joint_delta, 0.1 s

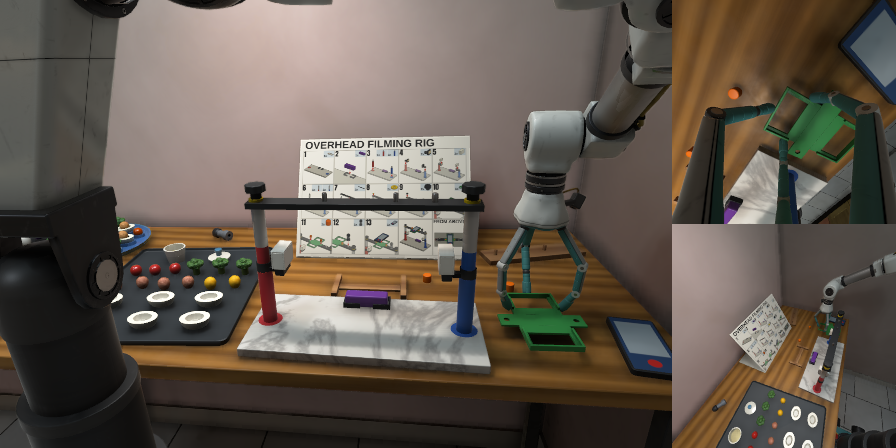R joints 58 84 -92 77 -86 56 -9, 380 -599 834, 0 0 -100, -100 -1 0, 69, tips 0 -22 199, 45 24 199, -43 24 199. Torso joints 475. Base. Camera -346 -366 1253, 92 15 -35, 14 -99 -5

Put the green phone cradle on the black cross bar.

R537545540553481576514485t500503499i489496499m511496499 B500500500
